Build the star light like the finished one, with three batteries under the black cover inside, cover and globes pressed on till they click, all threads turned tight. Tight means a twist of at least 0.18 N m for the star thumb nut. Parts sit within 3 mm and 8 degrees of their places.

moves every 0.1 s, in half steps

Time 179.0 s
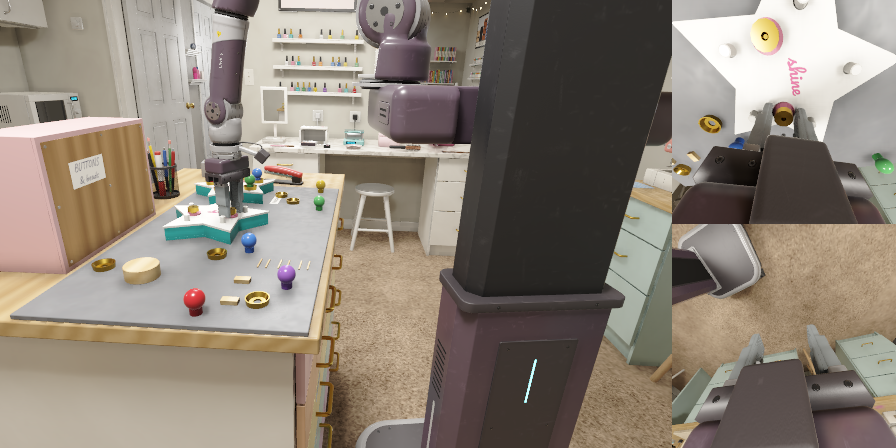C520 R625544513500600500512500599063e623420491 L439573465500600499537501593033e459450456

L500498498502394500500
L500498498502394500500
L502496498500394500500
L502498498500416500500
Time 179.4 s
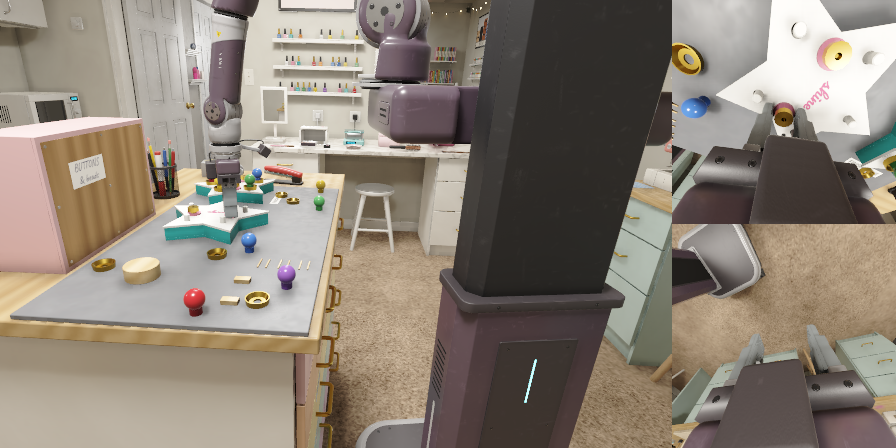C520 R625544513500600500512500599063e623420491 L439573464500600500469500595033e459450456

L502498500500460500500
hold
hold
L502498498500500500479
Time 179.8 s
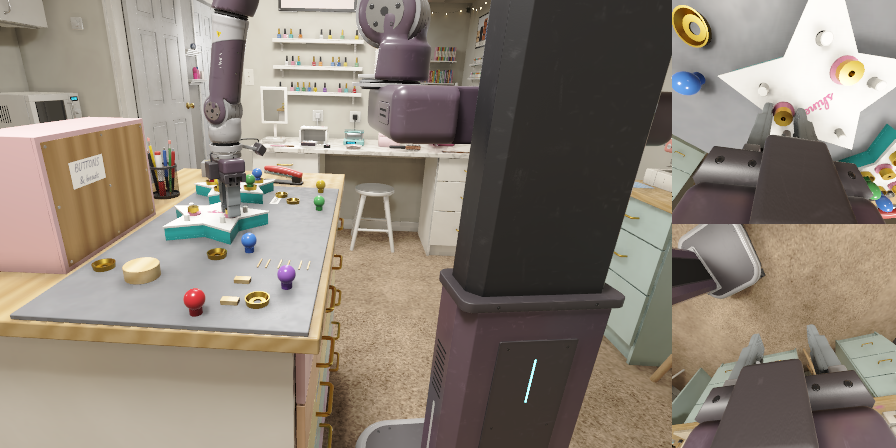C520 R625544513500600500512500599063e623420491 L439573465500600500444500583033e459450456

hold
hold
hold
L500498498500524500500
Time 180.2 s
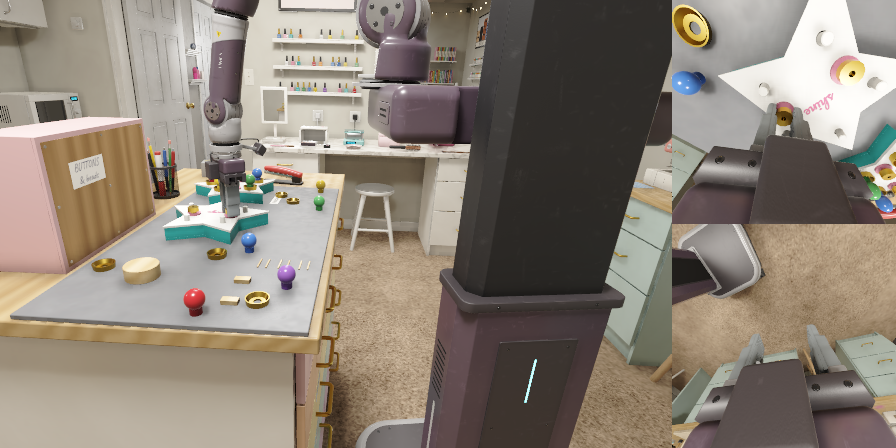C520 R625544513500600500512500599063e623420491 L439573465500600500445501584023e459450456

L500498498500564500500
L500498498502592500500
L500498498502600500500
L500498498500602502500
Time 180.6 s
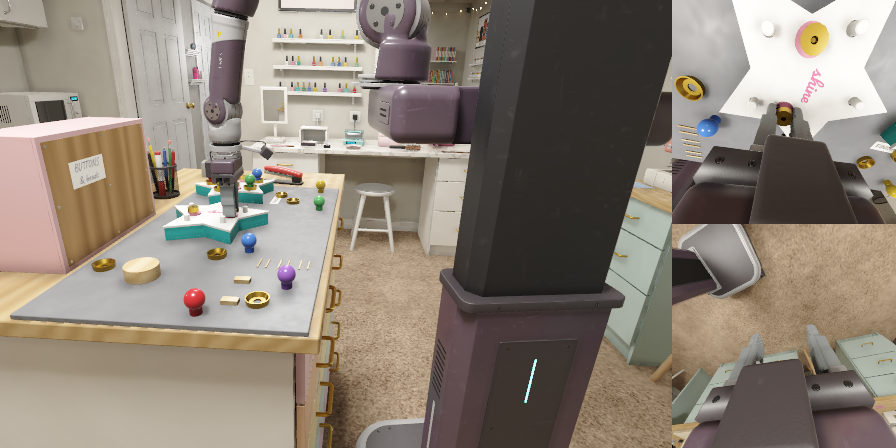C520 R625544513500600500512500599063e623420491 L439573465501600500508500600023e459450456

L500498498500602502500
L500498498500602500500
L500498498500602500500
L500498498500604500500
